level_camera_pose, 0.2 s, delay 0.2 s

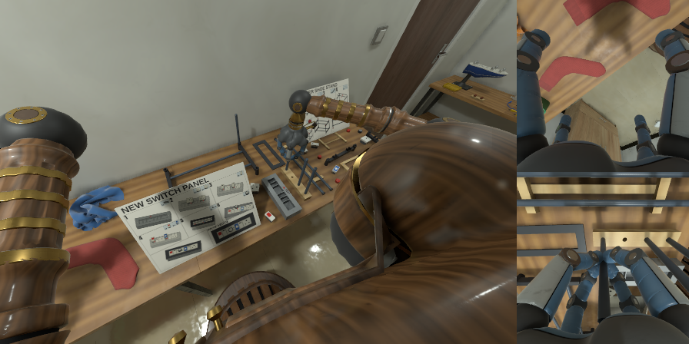R 151 610 583, 0 100 0, -29 0 -96, 6, tips 0 -12 178, 13 0 178, 0 14 178, -13 -1 178. L -711 405 -5, 0 100 0, 85 0 53, 195, tips 0 110 179, 110 0 179, 0 -110 179, -110 0 179. Base. Head -32 51. Camera 1537, 0 78 62, 100 0 0
R538653396500600500471500404006t500500500i500500500m500500500r500500500 L322601249500600500585500553195t500500500i500500500m500500500r500500500 B500500500 E500500

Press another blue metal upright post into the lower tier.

R538648396500600500471500404000t500523484i466500474m500467475r534500474
